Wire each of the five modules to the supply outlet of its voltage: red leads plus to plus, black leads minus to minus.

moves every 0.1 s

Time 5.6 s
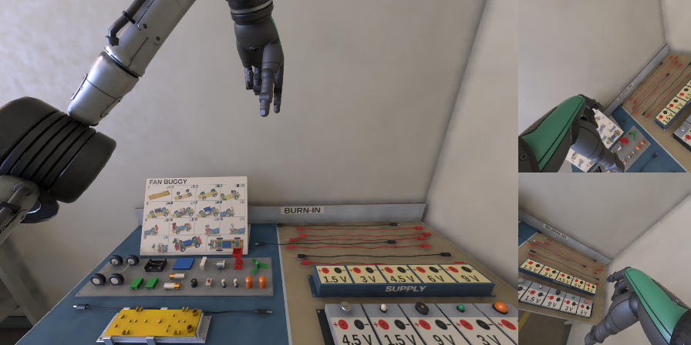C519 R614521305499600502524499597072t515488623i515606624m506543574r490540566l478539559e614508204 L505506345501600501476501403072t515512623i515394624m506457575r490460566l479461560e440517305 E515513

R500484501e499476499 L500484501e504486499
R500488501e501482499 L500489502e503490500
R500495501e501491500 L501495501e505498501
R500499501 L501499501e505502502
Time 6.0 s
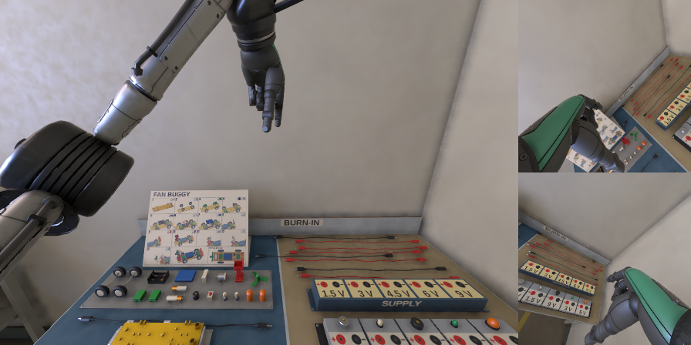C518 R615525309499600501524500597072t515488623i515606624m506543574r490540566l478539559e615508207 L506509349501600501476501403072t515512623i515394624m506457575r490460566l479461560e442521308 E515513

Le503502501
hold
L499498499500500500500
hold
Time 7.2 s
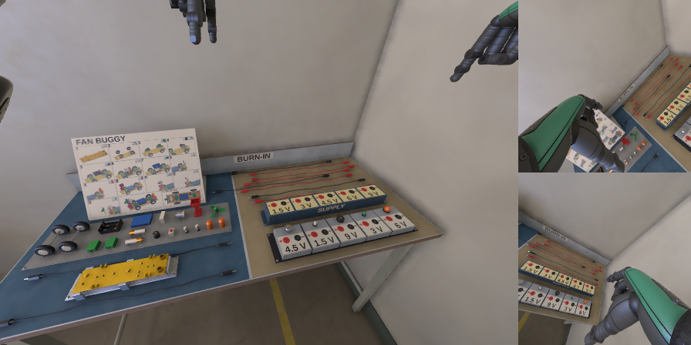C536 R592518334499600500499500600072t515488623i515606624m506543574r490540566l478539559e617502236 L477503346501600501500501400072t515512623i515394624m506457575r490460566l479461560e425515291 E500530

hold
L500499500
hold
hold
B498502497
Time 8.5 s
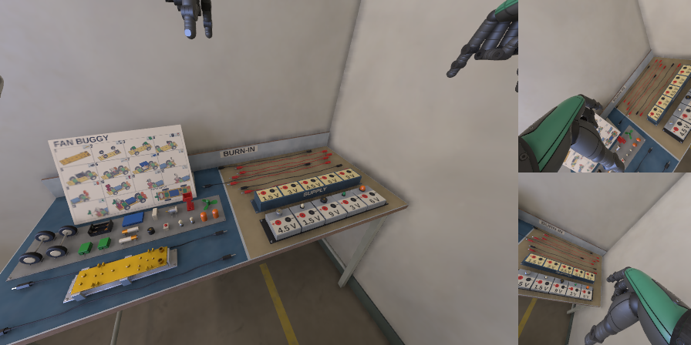C536 R591518335499600501498499600072t515488623i515606624m506543574r490540566l478539559e617502237 L476502346501600501501501400072t515512623i515394624m506457575r490460566l479461560e425515291 E500531

hold
hold
hold
hold
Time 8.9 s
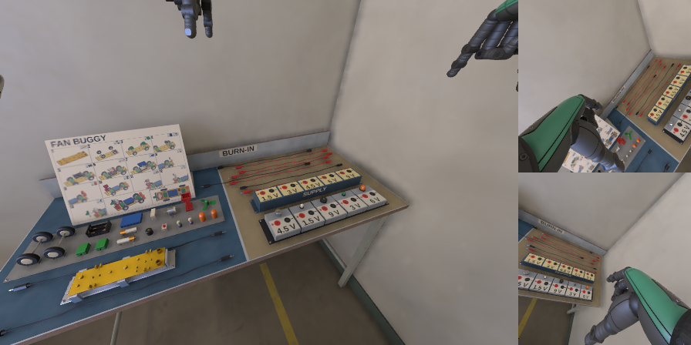C536 R591518335499600501498499600072t515488623i515606624m506543574r490540566l478539559e617502237 L476502346501600501501501400072t515512623i515394624m506457575r490460566l479461560e426515291 E500531

hold
hold
hold
hold
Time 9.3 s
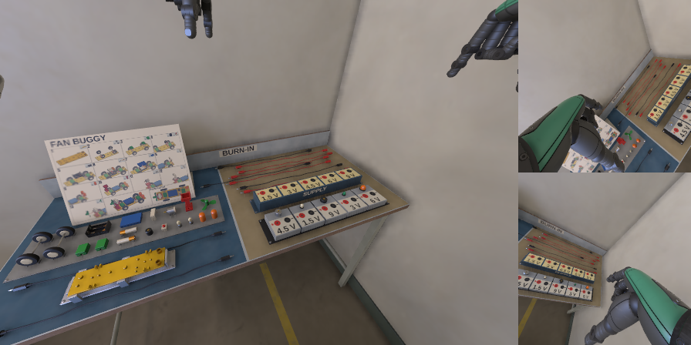C536 R591518335499600500498500600072t515488623i515606624m506543574r490540566l478539559e617502236 L476503346501600500501500400072t515512623i515394624m506457575r490460566l479461560e425515290 E500531

L499499498
L499501499
L500504501500501499500
L501508504499503499500
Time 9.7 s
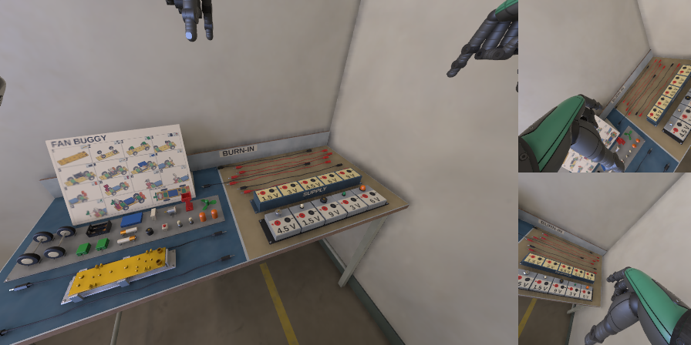C536 R591518335499600501498499600072t515488623i515606624m506543574r490540566l478539559e617502237 L476503347501600500501500400072t515512623i515394624m506457575r490460566l479461560e425516291 E500531

L501511505498504498500e500512505
L500514505498505497500e500518507
L500518506498505496500e498522507
L498521507498506496500e496523507
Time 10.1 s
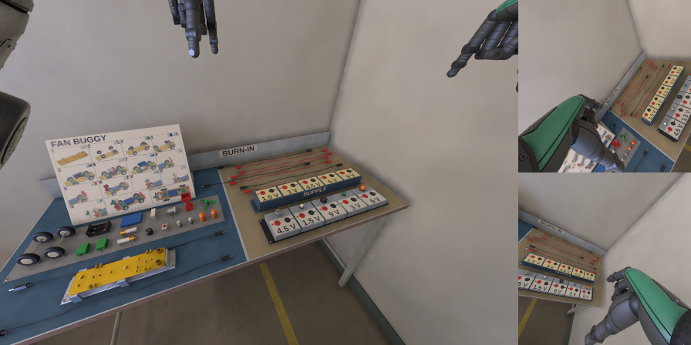C536 R591518335499600501498499600072t515488623i515606624m506543574r490540566l478539559e617502236 L476509349505600498494498400072t515512623i515394624m506457575r490460566l479461560e424522293 E500531

L497524508498506495500e496528506
L496526508498506494500e496530506
L495528509498506494500e496534504
L492533509498506493500e495539503
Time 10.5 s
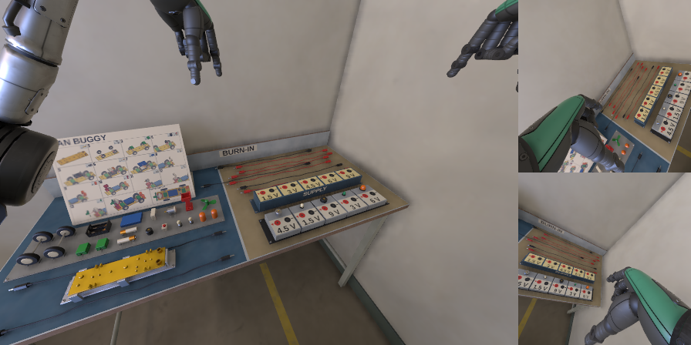C536 R591518335499600500498500600072t515488623i515606624m506543574r490540566l478539559e617502236 L474521352513599494484496401072t515512623i515394624m506457575r490460566l479461560e422534295 E500531

L490534509498506492500e494540500
L486538509498505492500e493544497
L482539508498504492500e494546494
L478542507499502492500e494548491
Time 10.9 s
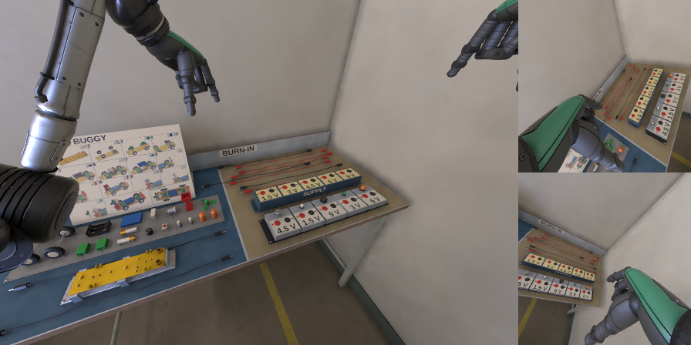C536 R591518335499600501498499600072t515488623i515606624m506543574r490540566l478539559e617502236 L469536356524597491478496403072t515512623i515394624m506457575r490460566l479461560e420552294 E500531

L474545506499501492500e493549486
L470548505500499492500e492549481
L465549502500497493500e492548477
L460552498500496495500e492548473
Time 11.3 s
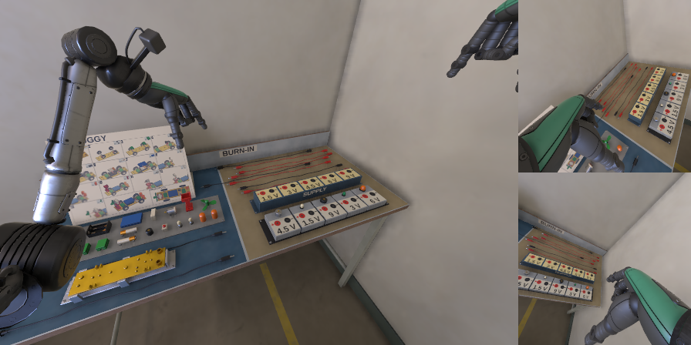C536 R591518335499600501498499600072t515488623i515606624m506543574r490540566l478539559e617502236 L456556357535593492480499402072t515512623i515394624m506457575r490460566l479461560e417572287 E500531

L456554495500494496500e492546468
L453555491500493498500e491543464
L449555486500492499500e491539460
L446555480499491501500e491536456
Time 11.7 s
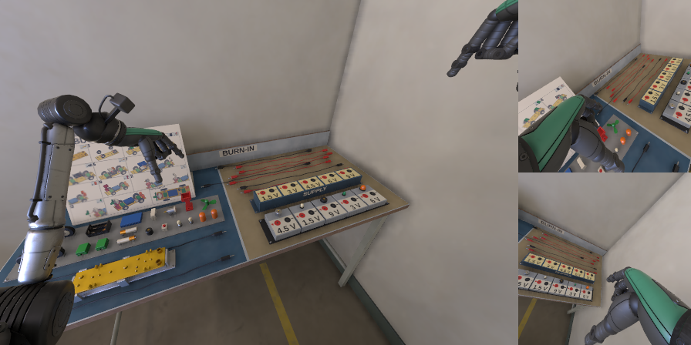C536 R591518335499600500498500600072t515488623i515606624m506543574r490540566l478539559e617502236 L439576354538592495488500401072t515512623i515394624m506457575r490460566l479461560e414590272 E500531

L443553475499490504500e491531453
L442551469498489506500e491527451
L441548464498489508500e492522450
L442543460497490510500e492517449
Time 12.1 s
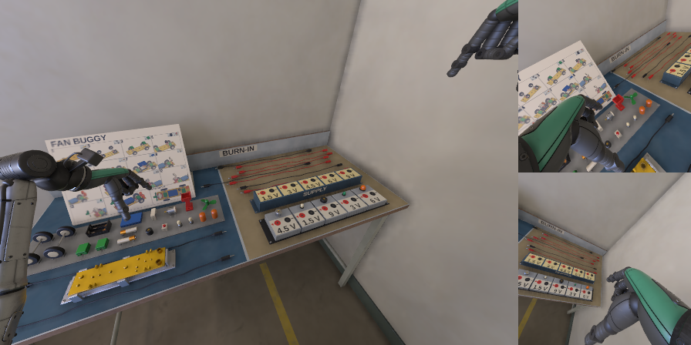C536 R591518335499600500498499600072t515488623i515606624m506543574r490540566l478539559e617502236 L415597342532595499504498400072t515512623i515394624m506457575r490460566l479461560e411602252 E500531

L442538456497491512500e492512449
L444532453496492514500
L446526451495492514500
L449520450495493515500
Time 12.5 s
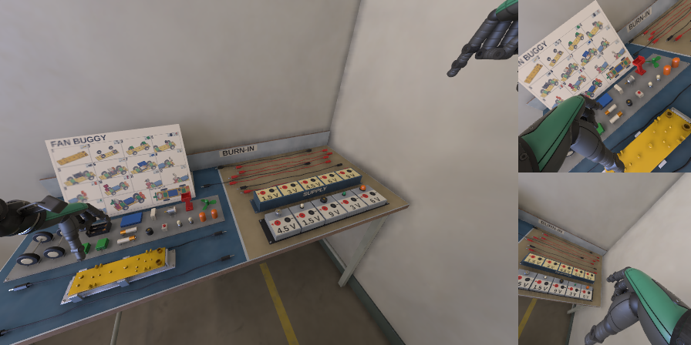C536 R591518335499600500498499600072t515488623i515606624m506543574r490540566l478539559e617502236 L389611320513599497518494402072t515512623i515394624m506457575r490460566l479461560e408605232 E500531

L452515451494494515500
L456508452494495516500e493492458
L460503455494496515500e492489461
L464499458494497515500e493488465
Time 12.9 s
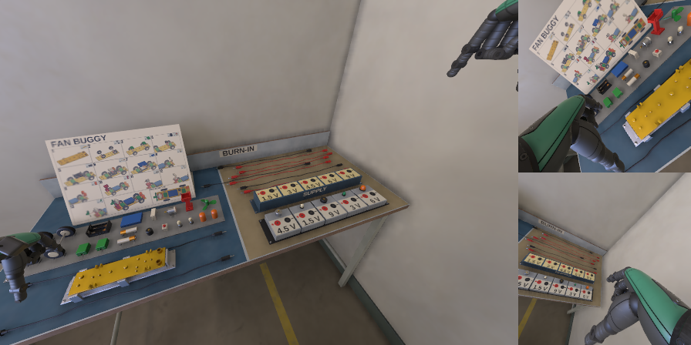C536 R591518335499600501498499600072t515488623i515606624m506543574r490540566l478539559e617502236 L371615300492599489527492404072t515512623i515394624m506457575r490460566l479461560e406603214 E500531

L468496462494498514500e495488470
L472494466494499513500e496488473
L477493470494499512500e496488477
L480492474495499510500e496489480
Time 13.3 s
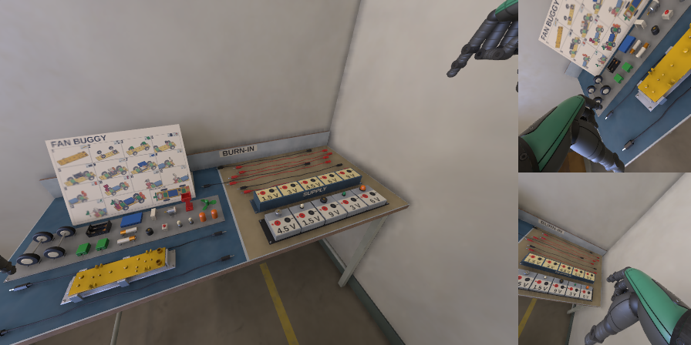C536 R591518335499600501498499600072t515488623i515606624m506543574r490540566l478539559e617502236 L359612286475595481530489405072t515512623i515394624m506457575r490460566l479461560e405598202 E500531

L484492479495500509500e497490484
L488493484496500507500e498491487
L491494488497500505500e498493490
L494495492498500504500
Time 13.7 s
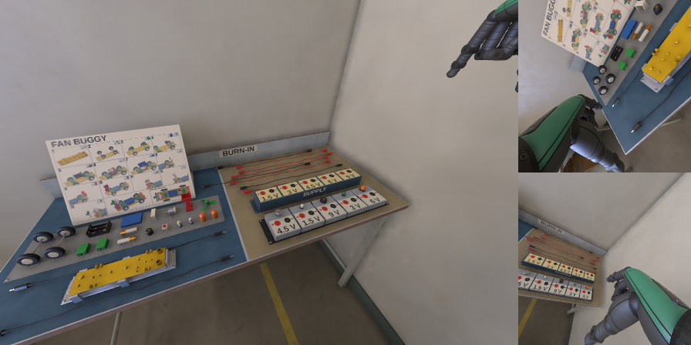C536 R591518335499600501498499600072t515488623i515606624m506543574r490540566l478539559e617502236 L354609280466591476531487406072t515512623i515394624m506457575r490460566l479461560e404595197 E500531

L497497496
hold
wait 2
R501501500
R504503500500501501500
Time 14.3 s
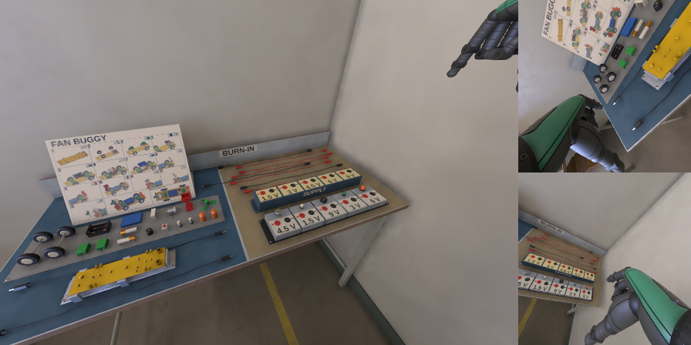C536 R591518335499600501498499600072t515488623i515606624m506543574r490540566l478539559e617502236 L354608279465591476531487406072t515512623i515394624m506457575r490460566l479461560e404594196 E500531

R508507500500502502500
R513512500500503503500
R518518500500504504500
R521523500499505505500
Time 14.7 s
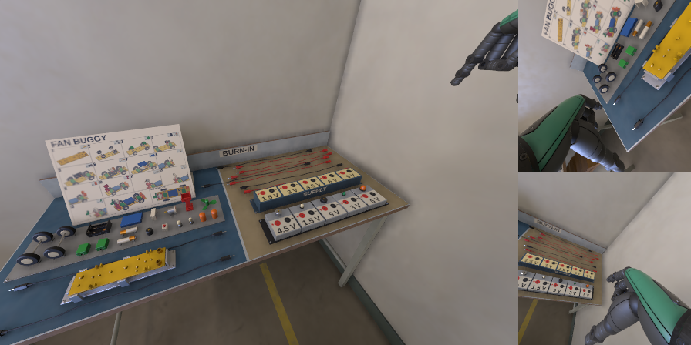C536 R596523335495600501502499600072t515488623i515606624m506543574r490540566l478539559e620506235 L354608279465591476531487406072t515512623i515394624m506457575r490460566l479461560e404594196 E500531

R522530501499506507500
R522536502499506508500
R519543502498505509500
R515549502498505509500
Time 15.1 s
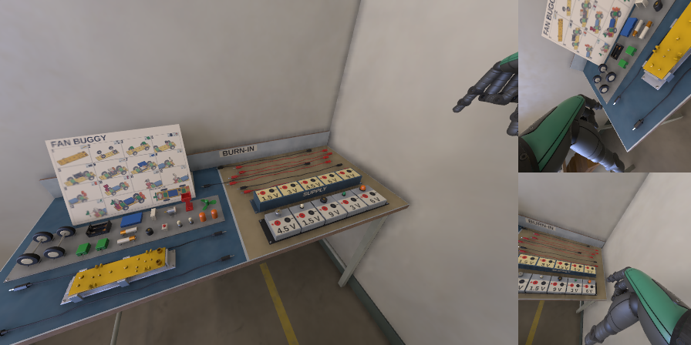C536 R604537336484599499510502599072t515488623i515606624m506543574r490540566l478539559e626519234 L354608279465591476531487406072t515512623i515394624m506457575r490460566l479461560e404594196 E500531

R509554504498504510500
R500559505497503511500
R489563507497502512500
R476564509497500512500e502551509 Le500500500
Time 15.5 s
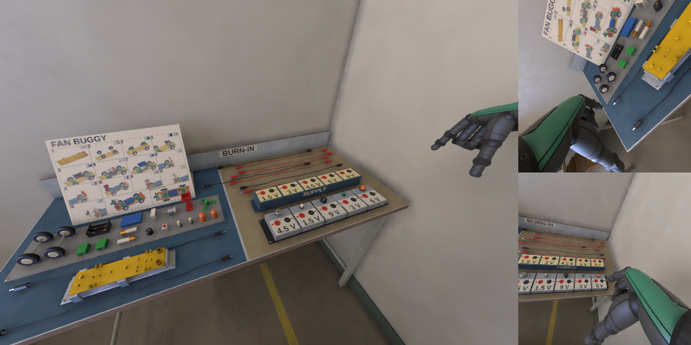C536 R603561338469595496514508599072t515488623i515606624m506543574r490540566l478539559e630539236 L354608279465591476531487406072t515512623i515394624m506457575r490460566l479461560e403594196 E500531

R463563510497498512500e497553512
R449559511498496512500e491556519
R439558510497495511500e485558522
R433557508495494509500e479555527
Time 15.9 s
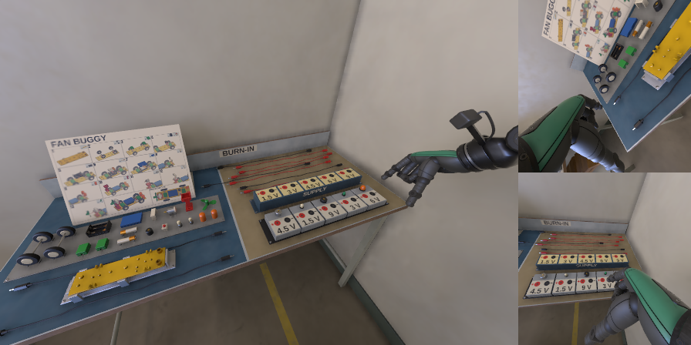C536 R583586342454588490507514599072t515488623i515606624m506543574r490540566l478539559e626562243 L354608279465591476531487406072t515512623i515394624m506457575r490460566l479461560e403594196 E500531

R431557505491492504500e473550532
R429557502489490498500e467545537
R425551500489488494500e461538541
R420544497490487490500e457531543
